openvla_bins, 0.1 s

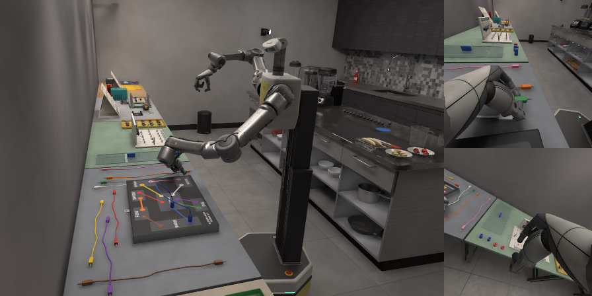R -130 -375 2217, -3 97 25, -99 1 -17, 14, tips 16 29 122, 18 72 124, 7 47 80, -11 43 72. L -214 136 1867, 50 68 53, 46 30 -83, 0, tips 18 -38 121, 20 -61 123, 7 -47 76, -11 -44 67. Base. Camera 759, 4 -95 -32

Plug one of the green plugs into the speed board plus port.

128 128 128 128 128 128 36 128 128 128 128 128 128 128 128 128 128 128 128 129 111 114 124 124 138 0 127 132 130 127 124 131 128 128 128 128 128 127 128 128 128
